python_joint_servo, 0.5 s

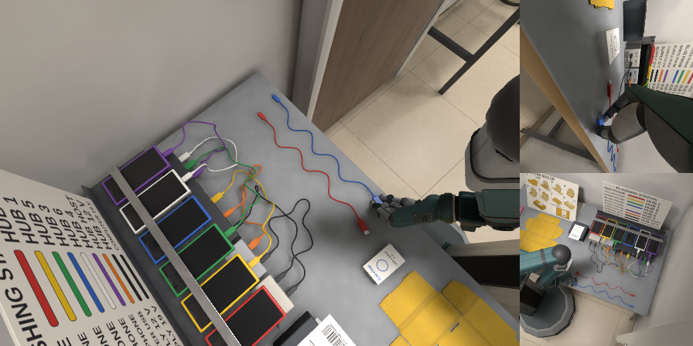R joints -39 84 133 -92 -58, 334 193 13, 69 -10 -72, 15 99 1, 2, tips 15 36 124, 15 63 127, 6 44 68. Torso joints 815. Base. Camera 396 501 719, 27 -16 -95, -64 -77 -5
arm.servo_j([-0.675, 1.459, 2.323, -1.608, -1.010])
arm.gripper.move(0.002)
arm.move_thumb(0.015, 0.036, 0.124)
arm.move_index(0.015, 0.063, 0.127)
arm.move_middle(0.006, 0.044, 0.068)
torso.move(0.815)
base.move(0.000, 0.000, 0.000)

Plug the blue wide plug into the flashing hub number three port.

arm.servo_j([-0.643, 1.281, 2.343, -1.247, -0.640])
arm.gripper.move(0.000)
arm.move_thumb(0.016, 0.043, 0.123)
arm.move_index(0.017, 0.051, 0.124)
arm.move_middle(0.006, 0.043, 0.067)
